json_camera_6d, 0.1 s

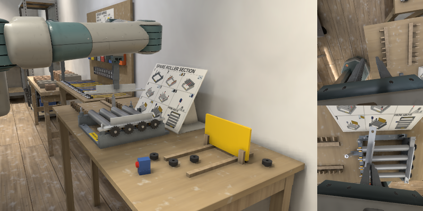R -194 -88 1145, -1 97 23, 37 22 -90, 5. L -535 -147 1328, 0 97 24, 85 -13 51, 43. Base. Camera 375, 1 -97 -24
{"right": {"position": [-0.194, -0.088, 1.145], "rotation": [0.930, -0.077, 0.358, 0.366, 0.220, -0.904], "gripper": 0.005}, "left": {"position": [-0.535, -0.147, 1.328], "rotation": [-0.523, -0.208, 0.826, 0.852, -0.125, 0.508], "gripper": 0.043}, "base": [0.000, 0.000, 0.000]}

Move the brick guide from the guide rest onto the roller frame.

{"right": {"position": [-0.237, -0.061, 1.176], "rotation": [0.868, -0.113, 0.484, 0.497, 0.211, -0.842], "gripper": 0.000}, "left": {"position": [-0.535, -0.147, 1.328], "rotation": [-0.523, -0.209, 0.826, 0.852, -0.125, 0.508], "gripper": 0.043}, "base": [0.000, 0.000, 0.000]}
